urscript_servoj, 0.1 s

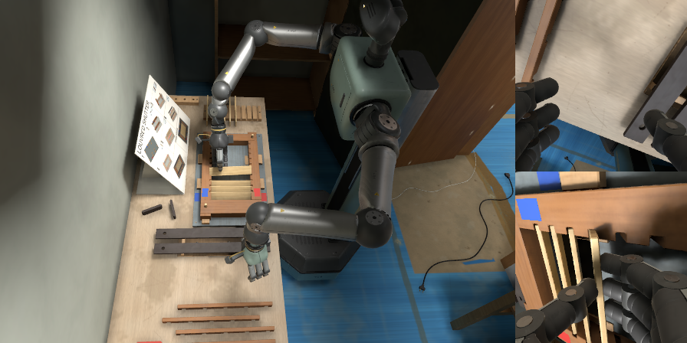R joints 85 21 -110 83 -38 15 -114, 552 58 66, -5 56 -83, 0 -83 -56, 0, tips 0 -11 145, 23 7 146, 0 7 146, -23 7 147. L joints 106 76 -115 97 -80 3 -138, 454 505 135, 0 -1 -100, 36 -93 1, 72, tips 0 46 145, 23 -44 147, 0 -44 146, -23 -44 147. Torso joints 768. Base. Camera 565 969 1289, -11 -58 -81, -99 7 9
servoj([1.4779, 0.3580, -1.9199, 1.4540, -0.6601, 0.2583, -1.9949]) # right
rq_move(255) # right
set_thumb([0.000, -0.011, 0.145]) # right
set_index([0.023, 0.007, 0.146]) # right
set_middle([0.000, 0.007, 0.146]) # right
set_ring([-0.023, 0.007, 0.147]) # right
servoj([1.8493, 1.3332, -2.0056, 1.6990, -1.3983, 0.0485, -2.4136]) # left
rq_move(109) # left
set_thumb([0.000, 0.046, 0.145]) # left
set_index([0.023, -0.044, 0.147]) # left
set_middle([0.000, -0.044, 0.146]) # left
set_ring([-0.023, -0.044, 0.147]) # left
set_torso([0.768])
set_base([0.000, 0.000, 0.0000])

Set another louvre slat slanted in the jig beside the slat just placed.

servoj([1.4702, 0.3595, -1.9191, 1.4664, -0.6494, 0.2312, -1.9894]) # right
set_thumb([0.000, 0.016, 0.129]) # right
set_index([0.023, -0.009, 0.139]) # right
set_middle([0.000, -0.006, 0.140]) # right
set_ring([-0.023, -0.009, 0.139]) # right
set_thumb([0.000, 0.047, 0.145]) # left
set_index([0.023, -0.045, 0.147]) # left
set_middle([0.000, -0.044, 0.147]) # left
set_ring([-0.023, -0.045, 0.147]) # left
set_base([0.000, 0.000, -0.0001])
